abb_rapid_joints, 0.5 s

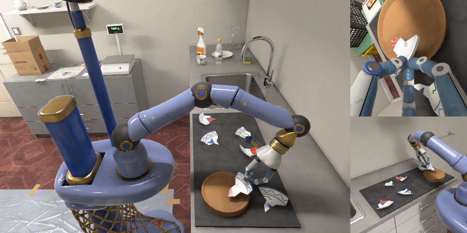R joints -14 59 -41 60 13 99 -43, 522 -103 103, -55 -19 -81, 75 32 -58, 1, tips 0 -11 147, 6 5 146, -7 5 145. Torso joints 579. Base. Camera 325 -633 767, -9 81 -57, 100 5 -7
MoveAbsJ [-13.7,59.2,-41.1,60.1,13.3,99.4,-43.3], vmax, fine, tool0;
g_MoveTo 1.5;
Set_thumb [0.0,-10.9,146.8];
Set_index [5.5,4.6,145.6];
Set_middle [-6.8,4.6,144.7];
Set_torso [579.3];
Set_base [0.0,0.0,0.0];

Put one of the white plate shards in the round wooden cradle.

MoveAbsJ [4.5,62.1,-44.0,56.7,34.4,111.5,-14.6], vmax, fine, tool0;
g_MoveTo 0.0;
Set_thumb [0.0,-1.8,142.7];
Set_index [-1.3,-1.2,141.5];
Set_middle [-0.7,0.3,141.0];
